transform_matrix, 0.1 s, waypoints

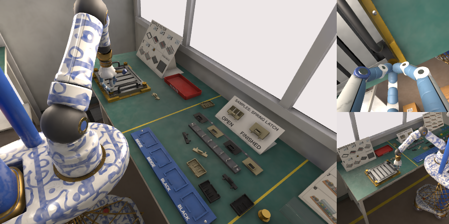R 309 449 65, 0 1 -100, -88 -48 -1, 0, tips 0 -9 145, 7 4 144, -6 4 145. Base. Camera 80 -443 677, 44 61 -66, 84 -54 6
matrix: 0.477 -0.879 0.003 0.309 -0.879 -0.477 0.007 0.449 -0.005 -0.006 -1.000 0.065; gripper: 0.000; thumb: 0.000 -0.009 0.145; index: 0.007 0.004 0.144; middle: -0.006 0.004 0.145
base: 0.000 0.000 0.000

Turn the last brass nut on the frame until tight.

matrix: -0.023 -1.000 0.007 0.310 -1.000 0.023 0.006 0.449 -0.006 -0.007 -1.000 0.061; gripper: 0.006; thumb: 0.000 -0.011 0.147; index: 0.010 0.006 0.147; middle: -0.010 0.006 0.147
